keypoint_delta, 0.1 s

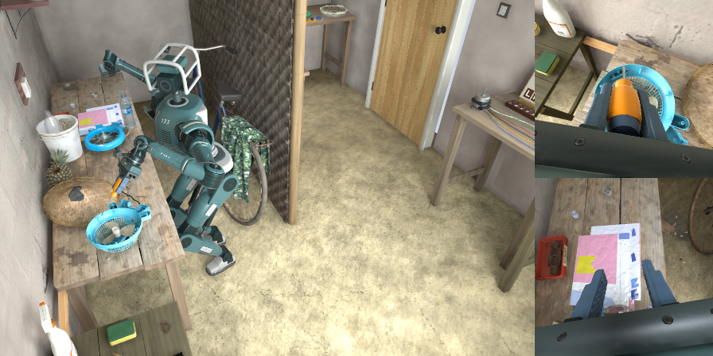R -950 1015 2294, -37 72 59, 84 -1 54, 45. L -607 1033 1257, -53 70 -48, -57 13 81, 30. Base. Camera 1349, -1 62 79, 100 1 0

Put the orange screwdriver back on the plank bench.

R501499499499500500499500500 L501500499516496477482504525 B487525500
